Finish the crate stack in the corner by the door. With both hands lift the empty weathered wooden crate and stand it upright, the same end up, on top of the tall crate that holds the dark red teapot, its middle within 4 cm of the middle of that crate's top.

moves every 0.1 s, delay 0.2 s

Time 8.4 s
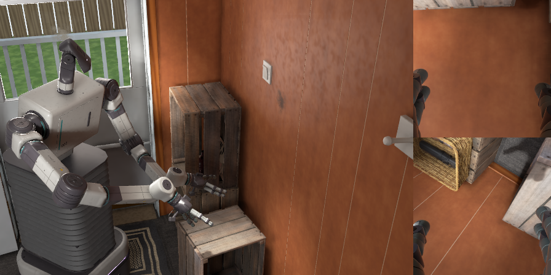C529 R494827648569572494452552571126t500425646i512574647m488574647e374754607 L515835730588539526471500596126t500575645i512426647m488426647e402806787

R499520500e504533491 L499519500e501529497
R500518500e504533491 L500518500e502529497
R499517500e504533491 L500517500e501529497
R499519500e504535491 L499519501e501530496
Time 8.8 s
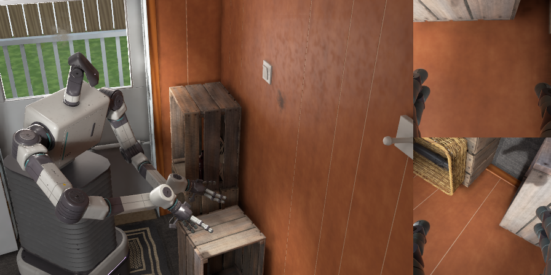C529 R494836648569572494452552571126t500425646i512574647m488574647e375768602 L515844730588538526472500596126t500575645i512426647m488426647e402818787

R500518500e504536492 L499518500e500530496
R500516500e504536492 L499517500e500530496
R499513500e504536491 L500514500e500531495
R499509500e505534491 L500509500500500499500e500531495
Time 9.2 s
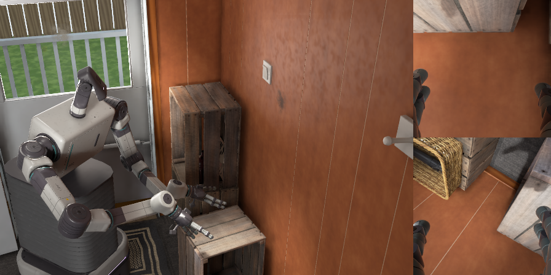C529 R494844648569572494452552571126t500425646i512574647m488574647e377782598 L515852730588539526471500596126t500575645i512426647m488426647e401830787

R499506500500500499500e503527494 L500505500e499523494
R500500500e501516499 L500500500499500499500e499512494
R500494500e500506503 L499495500e499502495
R498499501499500500500
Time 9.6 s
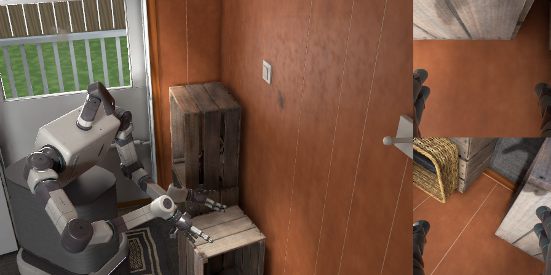C529 R494848648570572494452552571126t500425646i512574647m488574647e378796594 L515856730589538526471501596126t500575645i512426647m488426647e401842785

R499502501
R499503501500500500500 L500503500
hold
R502503498501502501500 L500502501499500500500
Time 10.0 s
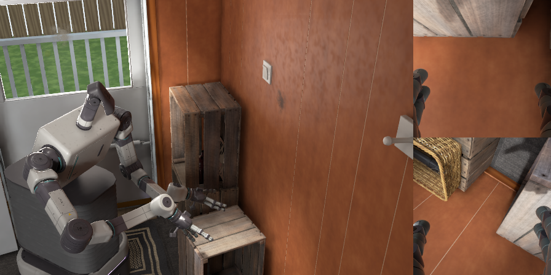C529 R494847648570571493452553570126t500425646i512574647m488574647e377797594 L515855730589538526472501596126t500575645i512426647m488426647e400843785

R507509496501505504500 L501505502495501502500
R513519492501510507500 L503512505490502505500
R520530488502514511500 L505519507486503508500
R523538486502516513500 L505525508483504509500
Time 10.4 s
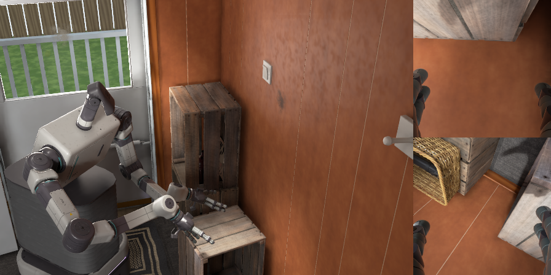C529 R497850647567574491454551573126t500425646i512574647m488574647e379797596 L515857730588541523472505596126t500575645i512426647m488426647e399843785

R522540487502516512500 L505531509482504509500
R517537490501513509500 L505532508485504508500
R513533492501510507500 L504531506488503506500
R508529494501507505500 L502527503492502504500
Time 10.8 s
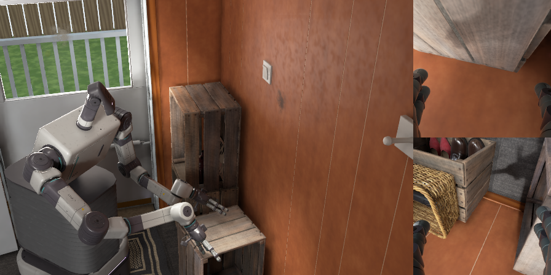C529 R506866641550584480464541584126t500425646i512574647m488574647e390800609 L518869733583555507475525594126t500575645i512426647m488426647e397842789

R504524496501505503500 L500521502496501502500
R502518498 L499515501498501501500
R501513499 L499511500
R496508501500500500500 L500506498
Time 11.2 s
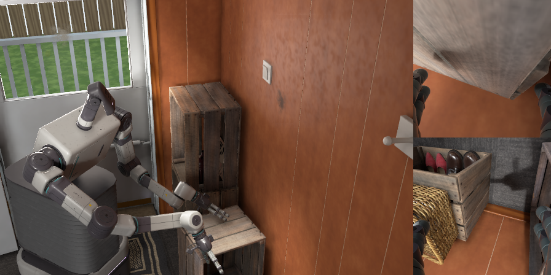C529 R509878639542588477469538587126t500425646i512574647m488574647e395802621 L519880734580560499476533591126t500575645i512426647m488426647e396841791

R488503503 L502502495500501501500
R480500505e491503485 L505499492500502501500
R474499508501499499500e486504480 L508497488499503502500
R468500514501498499500e482507479 L510498485499503502500
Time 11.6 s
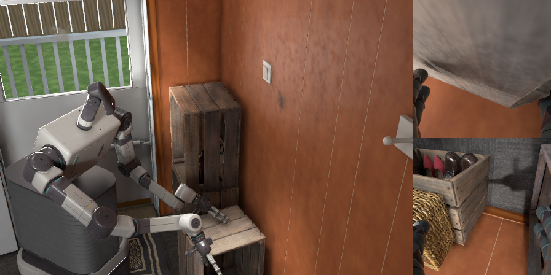C529 R507881639542588477469538587126t500425646i512573647m488573647e395804622 L520883733580561498477533591126t500575645i512426647m488426647e396842790

R460500522502497499500i500506497m500505498 L513497481499504502500
R455501528i500510496m500509496 L515497478498505502500t500493504
R455501532503496499500i500514495m500515495 L515497477498506503500t500488506
R457501536503496499500i500517494m500520493 L515498478498505504500t500484508
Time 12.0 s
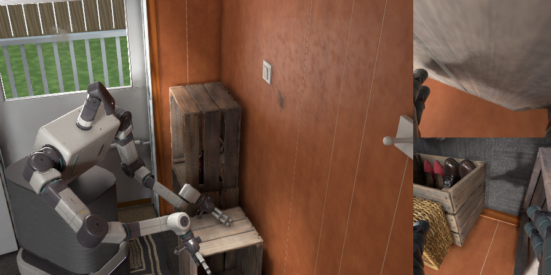C529 R494881642544587477469538587120t500425646i512563650m488561651e387806612 L524883729577563494480533592126t500585640i512426647m488426647e401842789

R459502540503496499500i500517493m500525491 L515499478497505504500t500481509
R464501544503497499500i500515493m500528488 L516499477496505504500t500480509
R468499549504497499500i500513494m500531487e495511506 L516500477496505504500t500478509
R474498553504497498500i500510495m500533485e500510512 L515500476496504504500t500477510
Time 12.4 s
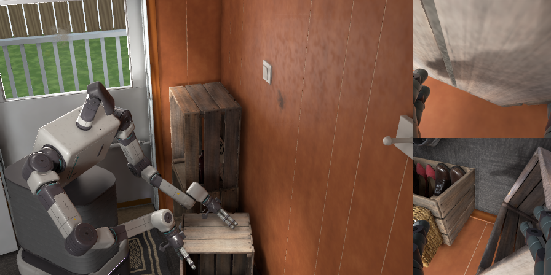C529 R477882652546587481466537586123t500425646i512573647m488558652e377810605 L531882723573567487487532594126t500585640i512426647m488426647e411840788

R481497554504498498500m500534484e504511517 L513501475496503504500t500476510
R486496555504499498500i500495502m500533483 L511502473496503504500t500478509
R489496557505499498500i500492504m500533482 L508503472496503504500t500479508
R493496559506499497500i500492504m500533482 L505503468496503505500t500481506
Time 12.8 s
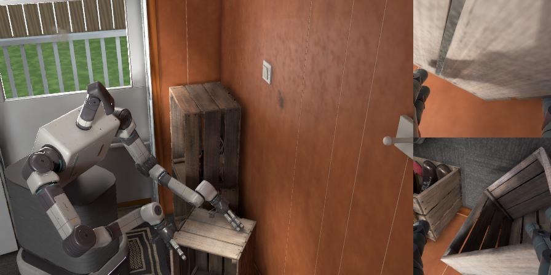C529 R466883668548587485462536585126t500425645i512583642m488565650e375814607 L540881717568571481494531595126t500577645i512426647m488426647e421838785

R496496557506499497500m500529483 L502504465496503505500
R499496553505500498500m500519488 L501504463496503505500
R502495552505500498500m500511493 L499502461497503505500t500492502
R505495550505499498500i500499500m500506496 L495502458498503505500t500495502
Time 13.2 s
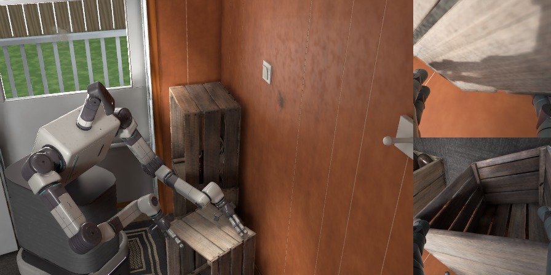C529 R462884689550586491458533584126t500425645i512575646m488589639e378819616 L544882707562575475500532595123t500566649i512426647m488426647e430835779

R509495545505500498500m500503498e514502531 L490503459498503505500t500497501
R510495535505501499500m500499500 L488504464498502505500t500498501
R510495526504501499500m500497502 L487504471498501504500t500498501
R505494517504501499500m500494503 L490503478498500503500t500498501
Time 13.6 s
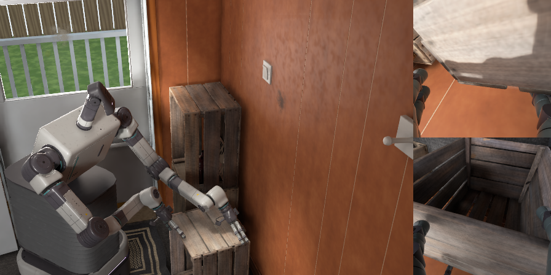C529 R464884707551586495455532584126t500425645i512574647m488590638e383821628 L544881693555578471506531595125t500568648i512426647m488426647e436833770

R496494508m500492505 L498504488t500498501
R489494502m500491505 L507504495t500498501
R485496499m500491505 L512503500t500499500
R486498498501502500500m500492504 L512500502t500501499
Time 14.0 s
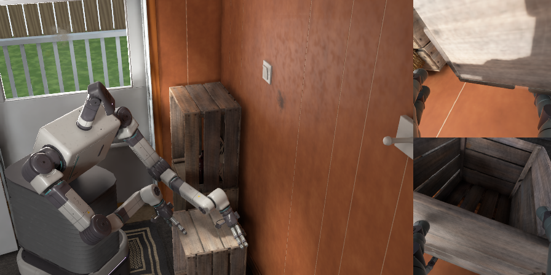C529 R464883712552585498454530584126t500425645i512574647m488584642e385821632 L544882687552580470508531595126t500571648i512426647m488426647e439832765

R492499498 Lt500504498
L501497500t500505498
hold
L499498500
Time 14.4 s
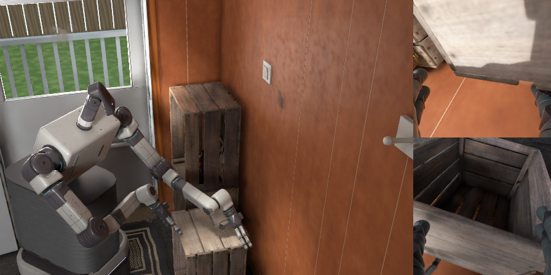C529 R460883711552585497456529585126t500425646i512574647m488575646e382823630 L548883687552579469506533594126t500572647i512426647m488426647e441830763

hold
R499498500
R499497500
hold
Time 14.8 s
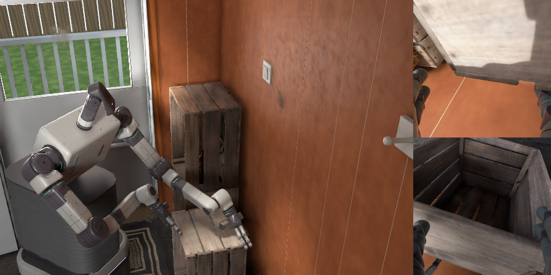C529 R460883711552585498456529585126t500425646i512574647m488575647e382823630 L548883687553579469505533594126t500575646i512426647m488426647e441830763

hold
hold
hold
hold
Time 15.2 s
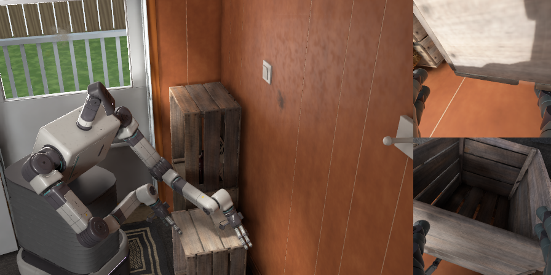C529 R460883711552585498456529585126t500425646i512574647m488574647e382823630 L548883687553579469505533594126t500575646i512426647m488426647e441830763

hold
hold
hold
hold
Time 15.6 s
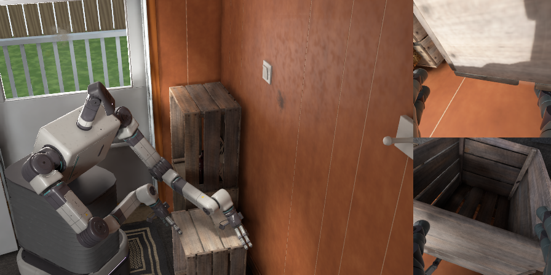C529 R460883711552585498456529585126t500425646i512574647m488574647e382823630 L548883687553579469505533594126t500575646i512426647m488426647e441830763

hold
hold
hold
hold
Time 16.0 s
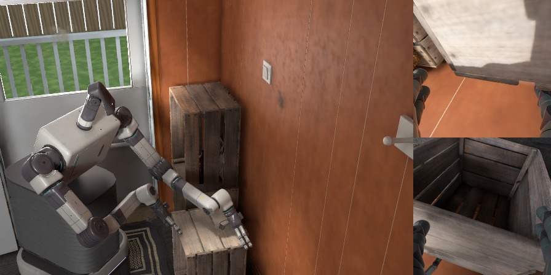C529 R460883711552585498456529585126t500425646i512574647m488574647e382823630 L548883687553579469505533594126t500575646i512426647m488426647e441830762

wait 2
R498492499 L500490501
R496485497501500499500 L498480503501499499500
R496478492501499498500 L488466507502498499500
R496476488502498497500 L476459513502498499500
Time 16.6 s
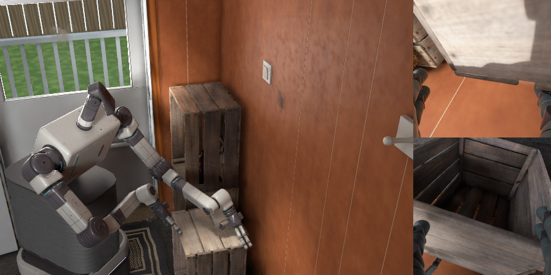C529 R459882711552585498456529585126t500425646i512574647m488574647e382823630 L548882687553579469505533594126t500575646i512426647m488426647e441830763

R499479485502497496500 L467459517503497498500
R501485483503496496500 L459466518504497497500
R502490481503496496500 L453471520504496497500
R503493480503496495500 L451475521503496498500
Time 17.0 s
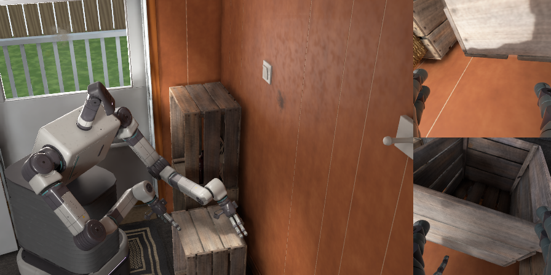C529 R458873707555583501455529585126t500425646i512574647m488574647e380821623 L540867692555579473503530595126t500575646i512426647m488426647e437833771

R503496481503496495500 L451479520504496498500
R503498481503496495500 L450482520504496498500
R504500481503495495500e489492479 L449484520504496497500
R504500480503495495500 L448485521504496497500
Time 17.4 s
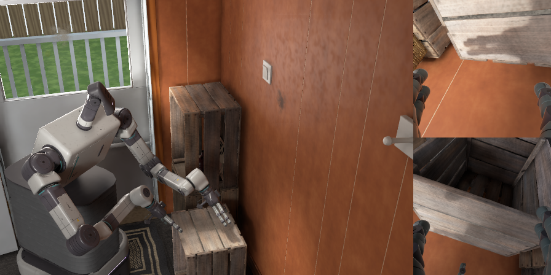C529 R460871699560579508452528583126t500425646i512574647m488574647e376819613 L520857700559578480499525597126t500575646i512426647m488426647e426837782

R505500479503496495500 L447487520505495497500
R505501479503496495500 L446490518505495496500
R506501478503496494500 L446493517506495494500
R507500476503496494500 L445497516507495493500
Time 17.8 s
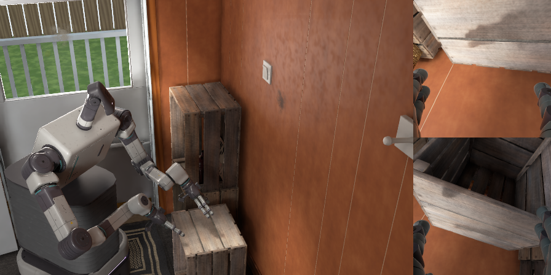C529 R462871691565575515448528581126t500425646i512574647m488574647e370816604 L499850709564576488494520598126t500575646i512426647m488426647e413839791

R508501475503496494500 L444503513508494491500
R509500475503497494500 L448509509508494490500
R510500475504498494500 L452518504509494487500
R511499475504499494500 L456526499510494485500
